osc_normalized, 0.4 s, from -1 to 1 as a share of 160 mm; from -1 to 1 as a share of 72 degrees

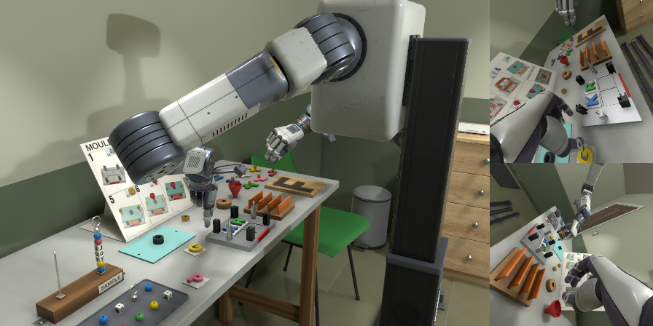R 394 -286 155, 50 27 -82, 5 94 33, 15, tips 15 32 125, 24 61 125, 6 62 125, -10 40 66, -22 39 60. L 413 73 82, 2 2 -100, -45 89 0, 29, tips 15 -16 125, 15 -77 126, 7 -43 74, -10 -40 66, -21 -39 60. Base. Camera -198 970 574, 46 -83 -30, -87 -49 1

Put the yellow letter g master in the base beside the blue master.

[0.000, 0.000, 0.000, 0.000, 0.000, 0.000, 0.69, 0.000, 0.000, 0.000, 0.000, 0.000, 0.000, 0.000, 0.000, 0.000, 0.000, 0.000, 0.000, 0.000, 0.000, 0.000, 0.039, 0.169, -0.069, 0.076, -0.048, 0.392, 0.40, 0.000, 0.000, 0.000, 0.000, 0.000, 0.000, 0.000, 0.000, 0.000, 0.000, 0.000, 0.000, 0.000, 0.000, 0.000, 0.000, 0.000, 0.000]
